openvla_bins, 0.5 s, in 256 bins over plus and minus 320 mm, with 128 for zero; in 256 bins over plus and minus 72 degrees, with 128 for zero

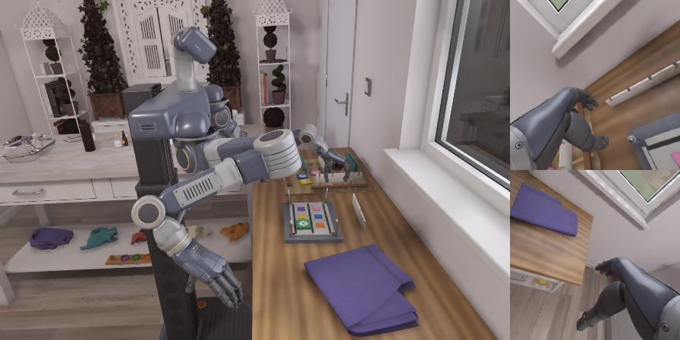R -94 276 776, 6 92 40, 96 6 -27, 96, tips 15 -12 123, 21 106 124, 4 106 125, -13 107 122, -28 104 102. L 349 36 1477, 9 91 40, -99 11 -1, 62, tips 15 -8 125, 24 -85 126, 6 -85 125, -10 -40 66, -21 -39 59. Base. Camera 755, -5 -92 -40

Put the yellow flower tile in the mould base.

128 128 128 128 128 128 255 128 128 128 128 128 128 128 128 128 128 128 128 128 128 128 104 114 170 127 121 127 164 128 128 128 128 128 128 128 128 128 128 128 128 128 128 128 128 128 128
